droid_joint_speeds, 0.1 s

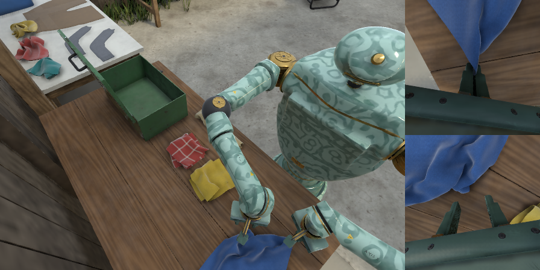R joints 103 3 -101 81 -115 95 8, 498 38 77, 0 0 -100, 65 -76 0, 46. L joints 95 48 -98 128 110 -100 87, 388 179 54, -1 1 -100, -42 -91 0, 2. Torso joints 255. Base. Camera 729 122 863, -36 -47 -81, -78 62 -2

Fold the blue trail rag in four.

[-0.17, -0.16, -0.13, -0.22, -0.04, -0.19, -0.41, 0.59, 0.00, 0.00, 0.00, 0.00, 0.00, 0.00, 0.00, 1.00, 0.000, 0.000, 0.000, 0.00]
